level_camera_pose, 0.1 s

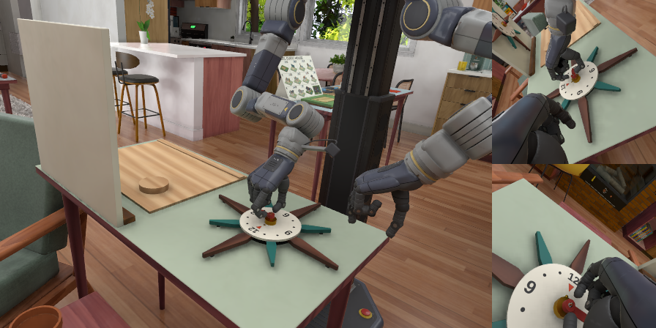R 78 402 704, 0 100 0, -73 0 -69, 11, tips 18 28 107, 18 65 108, 6 44 68, -10 41 61, -22 40 55. L 250 320 553, 0 100 0, 81 0 -58, 35, tips 15 -12 124, 15 -81 126, 7 -44 75, -10 -40 66, -22 -39 60. Base. Camera 1217, 2 37 93, 100 -6 0
R519600426500600500427500431011t500500500i500500500m500500500r500500500l500500500 L562580388500600500581500442035t500500500i500500500m500500500r500500500l500500500 B500500500

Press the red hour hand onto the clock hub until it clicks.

R520599426500600500428500431011t499500500i500499500m500500504r500500502l501498503 Li501501500r500500499
